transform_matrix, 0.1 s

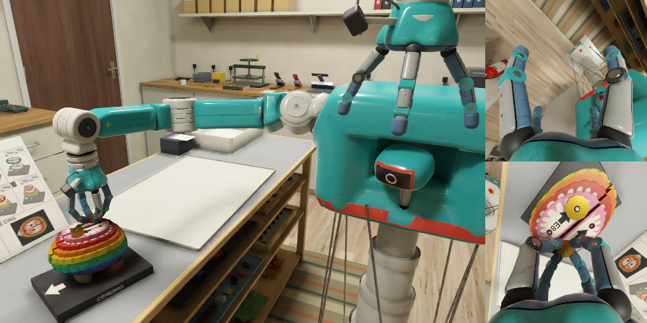R 420 -624 156, -1 0 -100, -27 -96 1, 19, tips 0 -16 122, 16 0 121, 0 16 122, -17 0 121. L 418 -18 457, 0 0 -100, 0 -100 0, 126, tips 0 73 123, 73 0 123, 0 -73 123, -73 0 123. Base. Camera 895 -7 550, -84 -42 -35, -45 89 1
right matrix: 0.962 -0.273 -0.013 0.420 -0.273 -0.962 -0.002 -0.624 -0.012 0.005 -1.000 0.156; gripper: 0.019; thumb: 0.000 -0.016 0.122; index: 0.016 0.000 0.121; middle: 0.000 0.016 0.122; ring: -0.017 0.000 0.121
left matrix: 1.000 0.000 -0.001 0.418 0.000 -1.000 -0.003 -0.018 -0.001 0.003 -1.000 0.457; gripper: 0.126; thumb: 0.000 0.073 0.123; index: 0.073 0.000 0.123; middle: 0.000 -0.073 0.123; ring: -0.073 0.000 0.123
base: 0.000 0.000 0.000

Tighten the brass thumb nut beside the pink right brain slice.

right matrix: 0.697 -0.717 -0.007 0.421 -0.717 -0.697 -0.004 -0.623 -0.002 0.008 -1.000 0.157; gripper: 0.004; thumb: 0.000 0.007 0.106; index: -0.015 0.000 0.099; middle: 0.000 -0.017 0.097; ring: 0.015 0.000 0.098
left matrix: 1.000 -0.001 0.000 0.418 -0.001 -1.000 -0.003 -0.018 0.000 0.003 -1.000 0.457
